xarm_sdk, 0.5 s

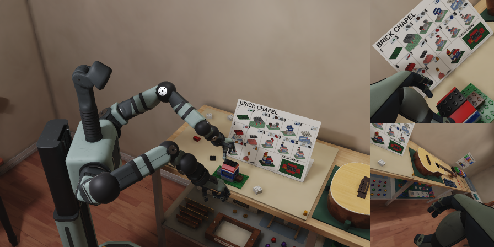R 513 -271 333, 0 0 -100, 100 8 -1, 45, tips 12 10 104, 19 68 105, 5 68 105, -8 34 55. L 616 179 147, 16 -11 -98, -54 -84 1, 61, tips 14 2 104, 16 -86 105, 4 -57 100, -8 -34 55. Base. Camera 426 -1229 1335, -1 81 -58, 100 -1 -2
right.set_servo_cartesian([513.0, -271.2, 332.9, -179.7, 0.2, 94.8])
right.set_gripper_position(476)
right.move_thumb(12.4, 10.4, 104.0)
right.move_index(19.5, 68.1, 105.3)
right.move_middle(4.9, 68.1, 105.2)
right.move_ring(-8.4, 33.5, 54.9)
left.set_servo_cartesian([615.6, 178.8, 147.0, 179.4, -11.5, -32.2])
left.set_gripper_position(638)
left.move_thumb(13.8, 1.6, 103.7)
left.move_index(16.0, -85.6, 105.0)
left.move_middle(3.8, -57.5, 99.7)
left.move_ring(-8.2, -34.1, 55.3)
base.move(0.0, 0.0, 0.0)

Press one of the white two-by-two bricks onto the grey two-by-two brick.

right.set_servo_cartesian([513.1, -271.3, 332.8, -179.7, 0.2, 94.8])
right.set_gripper_position(477)
right.move_thumb(12.4, 10.5, 104.0)
right.move_index(19.4, 68.9, 105.3)
right.move_middle(4.8, 68.8, 105.1)
right.move_ring(-8.4, 33.5, 54.3)
left.set_servo_cartesian([615.7, 178.7, 146.9, 179.4, -11.5, -32.2])
left.set_gripper_position(850)
left.move_thumb(12.7, 10.4, 103.0)
left.move_index(20.2, -89.4, 103.8)
left.move_middle(4.9, -89.6, 105.0)
left.move_ring(-8.2, -33.9, 54.7)
base.move(0.3, 0.0, 0.0)
